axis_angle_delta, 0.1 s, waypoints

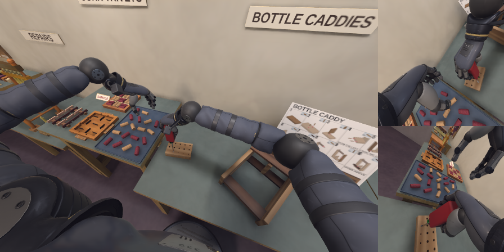R 455 250 201, -2 8 -100, 31 95 7, 31, tips -7 23 120, 22 65 124, 7 73 125, -12 72 122, -27 68 109. L 470 359 313, 0 -1 -100, -88 48 0, 59, tips 15 -10 124, 21 -83 125, 4 -83 125, -13 -83 121, -27 -86 109. Base. Head 20 47. Camera 123 26 673, 64 23 -73, 34 -94 0

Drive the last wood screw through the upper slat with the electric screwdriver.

right position: 0.0 -0.1 -1.0; rotation: -0.78 0.37 0.50 0.7; gripper: 1.7; thumb: 1.6 3.2 -0.7; index: -0.1 -1.4 -0.5; middle: -0.1 -1.4 -0.5; ring: 0.0 -0.1 0.0; little: 0.0 0.0 0.0
left position: 0.2 0.0 -0.1; rotation: -0.62 0.78 -0.01 0.1; gripper: 5.9; thumb: 0.0 0.0 0.0; index: 0.0 0.0 0.0; middle: 0.0 -0.1 0.0; ring: 0.0 -0.1 0.0; little: 0.0 0.0 -0.1
base: 0.0 0.0 0.0
head: -0.2 0.0
